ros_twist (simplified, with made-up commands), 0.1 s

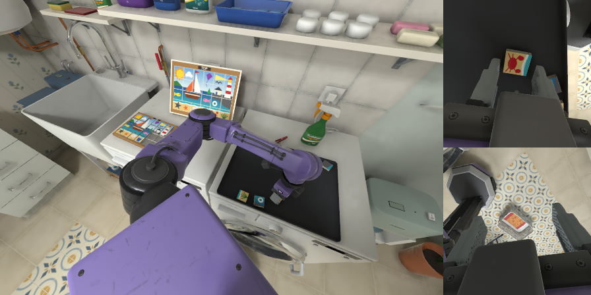R 258 -561 464, 0 0 -100, 0 -100 0, 94. L 401 85 41, 0 -1 -100, -100 -4 0, 48. Base. Head 50 52. Camera 98 57 608, 39 47 -79, 77 -64 0

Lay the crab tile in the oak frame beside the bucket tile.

right_twist: {linear: {x: 0.000, y: 0.000, z: 0.000}, angular: {x: 0.00, y: 0.00, z: 0.00}}
right_gripper: {position: 0.094}
left_twist: {linear: {x: -0.002, y: 0.001, z: -0.042}, angular: {x: 0.00, y: 0.00, z: 0.00}}
left_gripper: {position: 0.048}
cmd_vel: {linear: {x: 0.000, y: 0.000}, angular: {z: 0.00}}
head: {pan: 0.00, tilt: 0.00}
